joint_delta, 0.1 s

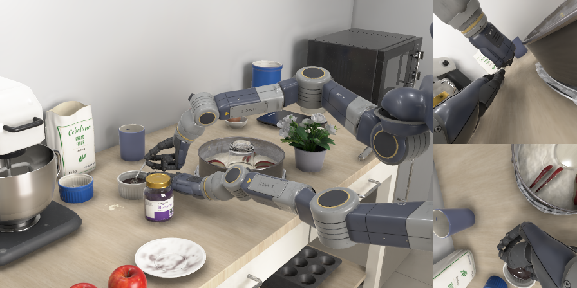R joints 60 99 -101 67 -103 57 14, 648 -514 67, 91 -20 -37, -41 -26 -87, 0, tips 15 40 124, 25 50 125, 4 52 125, -10 43 56, -22 42 51. L joints -48 77 -76 10 26 -22 51, 581 -392 -16, 39 -29 -88, -65 59 -48, 28, tips 55 -104 74, 26 -141 100, 4 -153 102, -18 -145 97, -40 -123 85. Torso joints 510. Camera 640 869 660, -12 -92 -37, -99 12 2

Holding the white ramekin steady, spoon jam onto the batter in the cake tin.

R509485517471534478390500t503521491i496489495m501490494r500500500l500500500 L498500509495518496476497t501500500i500498497m501507507r500502502l500500499
